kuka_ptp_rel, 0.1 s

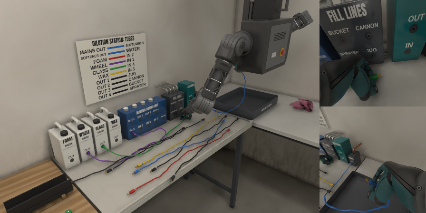R joints 38 111 -74 126 117 -25 -2, 324 -394 275, -22 41 -89, 97 10 -20, 1, tips 21 36 106, 19 59 108, 6 46 63, -10 44 56. L joints 7 31 -52 90 -12 -40 93, 455 117 -3, 12 -38 -92, -96 -29 0, 0, tips 18 -35 105, 20 -57 106, 6 -43 70, -10 -41 63. Torso joints 546. Base. Camera -599 1339 789, 68 -62 -39, -68 -73 -3

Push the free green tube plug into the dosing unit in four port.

R: GRIP(0.0)
L: PTP_REL {A1 -0.08, A2 0.95, A3 0.57, A4 2.56, A5 1.69, A6 -2.39, A7 -0.44}
L: GRIP(0.0)
L: SET_thumb({thumb_x 0.3, thumb_y 1.8, thumb_z 1.3})
L: SET_index({index_x -0.4, index_y -1.6, index_z 1.7})
